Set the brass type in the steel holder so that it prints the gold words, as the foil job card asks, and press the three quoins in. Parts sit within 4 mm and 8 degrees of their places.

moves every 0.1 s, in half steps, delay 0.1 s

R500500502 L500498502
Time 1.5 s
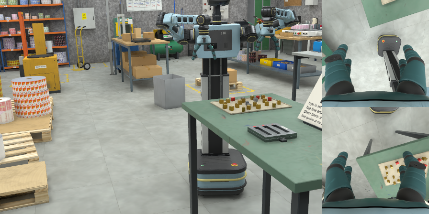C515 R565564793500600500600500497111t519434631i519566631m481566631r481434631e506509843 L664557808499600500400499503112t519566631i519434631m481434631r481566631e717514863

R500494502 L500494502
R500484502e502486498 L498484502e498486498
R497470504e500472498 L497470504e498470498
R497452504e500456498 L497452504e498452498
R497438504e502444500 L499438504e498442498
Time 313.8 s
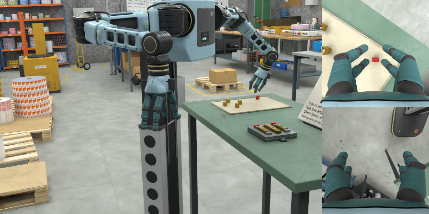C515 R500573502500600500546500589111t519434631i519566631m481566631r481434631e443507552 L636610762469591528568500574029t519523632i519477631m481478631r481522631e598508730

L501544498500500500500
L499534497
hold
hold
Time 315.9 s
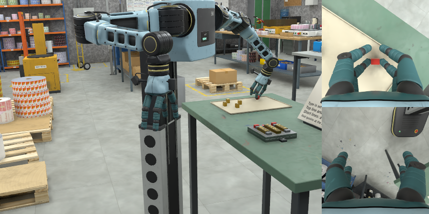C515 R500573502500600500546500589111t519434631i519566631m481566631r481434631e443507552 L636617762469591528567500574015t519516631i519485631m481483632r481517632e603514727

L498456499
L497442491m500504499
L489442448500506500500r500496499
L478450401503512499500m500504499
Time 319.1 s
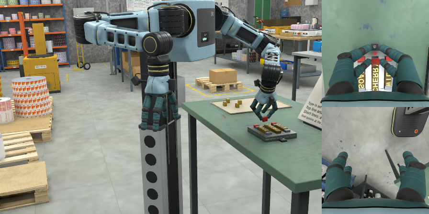C515 R500573502500600500546500589111t519434631i519566631m481566631r481434631e443507552 L608607622500590544596487526015t519516631i519484631m481484631r481517631e624540670

Lr500490497
L500500506m500509498
hold
Lr500490497
hold
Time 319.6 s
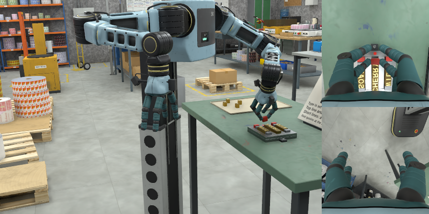C515 R500573502500600500546500589111t519434631i519566631m481566631r481434631e443507552 L608607622500590543596487526015t519516631i519484631m481484632r481516631e624540670

Lm500510497
Lm500510496
hold
hold
L501506503r500490496
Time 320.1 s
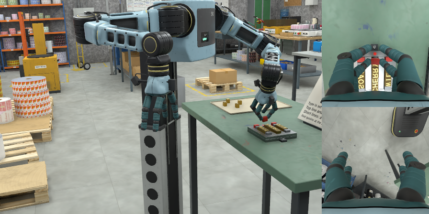C515 R500573502500600500546500589111t519434631i519566631m481566631r481434631e443507552 L608607622500590544596487526015t519516631i519484631m481484632r481516631e624540671

L503510503m500510496
L505514504
L505514504r500489496
L503514503
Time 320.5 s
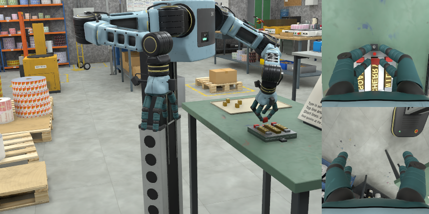C515 R500573502500600500546500589111t519434631i519566631m481566631r481434631e443507552 L609608622500590544596487526015t519516631i519484631m481484631r481516631e624540670

L501514503
L499514502m500511496
L497512501
L497510501
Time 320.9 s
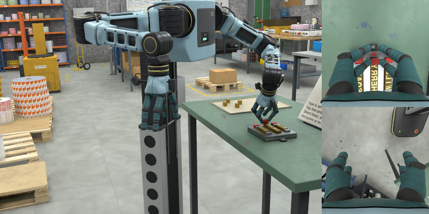C515 R500573502500600500546500589111t519434631i519566631m481566631r481434631e443507552 L609611622500590544596487526015t519516631i519484631m481484631r481516631e624541670

L496508501
L496506501497500501500
L497506501498500508500
L503506503495500515500
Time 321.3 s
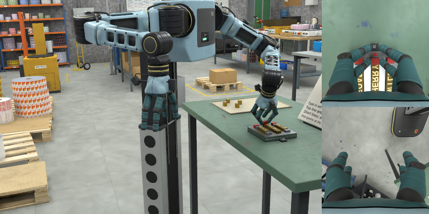C515 R500573502500600500546500589111t519434631i519566631m481566631r481434631e443507552 L609613622500590543596488526015t519516631i519484631m481484631r481516631e623541670

L507508504494500519500m500511495
L507508504494500519500
L505506504496500513500m500511495
Lr500488496
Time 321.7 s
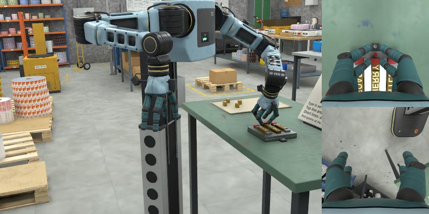C515 R500573502500600500546500589111t519434631i519566631m481566631r481434631e443507552 L610614622492591541596496526015t519516631i519484631m481484631r481516631e623541672

Lm500512496
Lr500488495
hold
hold
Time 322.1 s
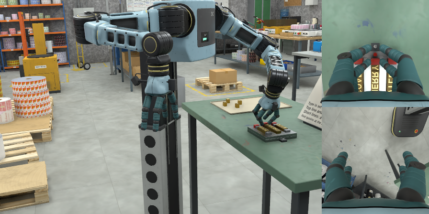C515 R500573502500600500546500589111t519434631i519566631m481566631r481434631e443507552 L610614622489591540596500526015t519516631i519484631m481484631r481516631e623541672

hold
Lt500503500i500497500m500510496r500491496
Lt500507500i500493500m500505497r500496497
Lm500503497r500497497
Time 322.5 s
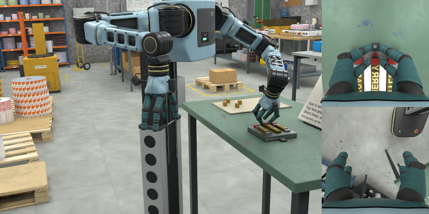C515 R500573502500600500546500589111t519434631i519566631m481566631r481434631e443507552 L610614622489591540596500526016t519516631i519484631m481484631r481516631e623541672

Lm500502498r500498497
Lm500501499r500499498
Lm500501499r500500499
Lm500499500r500501500
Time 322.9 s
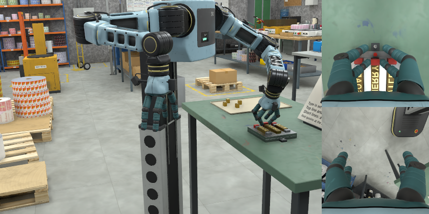C515 R500573502500600500546500589111t519434631i519566631m481566631r481434631e443507552 L610614622489591540596500526028t519522631i519478631m481483630r481517629e623541672

Lm500499500r500501500
Lm500498501r500502501
Lm500497501r500503502
Lm500496501r500504502
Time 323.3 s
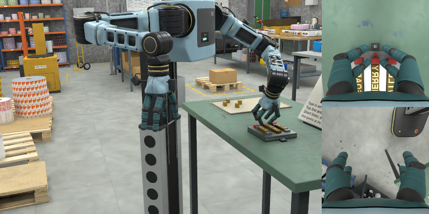C515 R500573502500600500546500589111t519434631i519566631m481566631r481434631e443507552 L610614622489591540596500526029t519523631i519478631m481482630r481519629e623541672

hold
Lm500498501
hold
L499492502
L499484504
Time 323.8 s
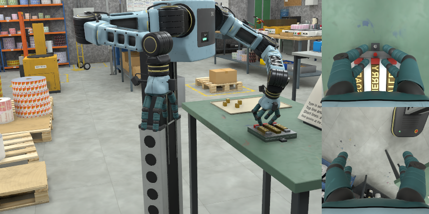C515 R500573502500600500546500589111t519434631i519566631m481566631r481434631e443507552 L610614622489591540596500526029t519523631i519478631m481478631r481522631e623541672

L499476504
L499472504t500498500i500502500m500503500r500498500
L501476504t500495500i500505500m500505500r500495500
L501484504m500505500
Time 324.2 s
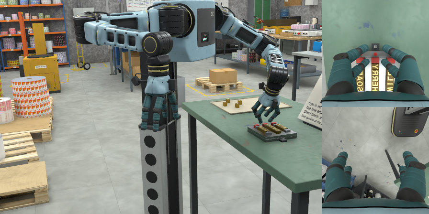C515 R500573502500600500546500589111t519434631i519566631m481566631r481434631e443507552 L610611622489591540596500526027t519522631i519478631m481479631r481521631e624540673

Lt500495500i500505500m500505500r500495500
Lt500495500i500505500m500505500r500495500
Lt500495500i500505500m500505500r500495500
Lt500495500i500505500m500505500r500495500
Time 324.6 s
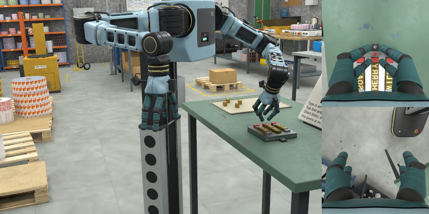C515 R500573502500600500546500589111t519434631i519566631m481566631r481434631e443507552 L610609623489591540596500526014t519515631i519484631m481485631r481515631e624539674

Lt500495500i500505500m500505500r500495500
Lt500495500i500505500m500505500r500495500
Lt500495500i500505500m500505500r500495500
Lt500495500i500505500m500505500r500495500
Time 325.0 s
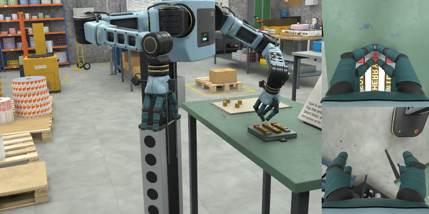C515 R500573502500600500546500589111t519434631i519566631m481566631r481434631e443507552 L610609623489591540596500526002t519509631i519490631m481491631r481510631e624539674

L499506504t500496500i500505500m500505500r500495500
L499514504t500492496i500512494m500513494r500488494
L499518504t500487494i500519490m500520490r500481490
L499518504t500494498i500509496m500509496r500491496
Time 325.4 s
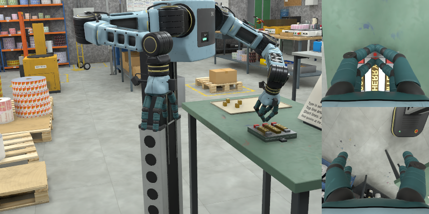C515 R500573502500600500546500589111t519434631i519566631m481566631r481434631e443507552 L610610623489591540596500526000t519505631i519494631m481494631r481506631e624540674

L499516504t500497499i500505498m500505498r500496498
L499516504t500498499
L498518506i500505498m500504498r500496498
L500522506
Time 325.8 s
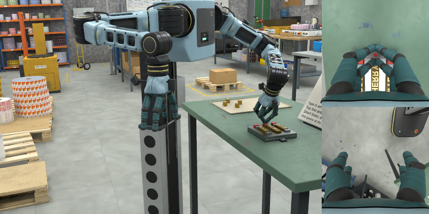C515 R500573502500600500546500589111t519434631i519566631m481566631r481434631e443507552 L610612623489591540596500526000t519506631i519493631m481495631r481507631e624540673

Lm500503498
Lr500496499
Li500504498m500502499
Lr500497499
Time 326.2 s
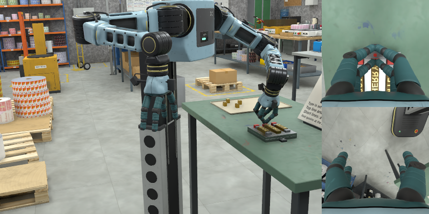C515 R499573502500600500546500589111t519434631i519566631m481566631r481434631e443507552 L610612623490591539596499526000t519506631i519493631m481495629r481506630e624540674

Lt500498498
hold
L501514504t500498499m500502500r500498500
L501498504i500504498
L505480506m500501500
L520476508
L540478513
